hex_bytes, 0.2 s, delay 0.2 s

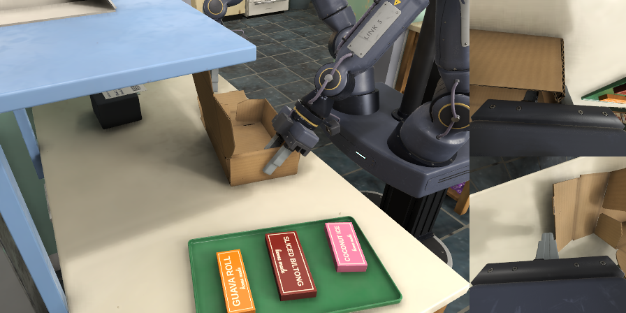R -67 500 1060, -3 92 -40, 26 -38 -89, 0. L 65 506 687, -59 79 -15, 27 2 -96, 28. Base. Camera 542, -1 58 82, 100 1 0

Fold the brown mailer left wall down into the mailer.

8027FA7FE800800800FEC82680F82F7A27F4837DC6800800800
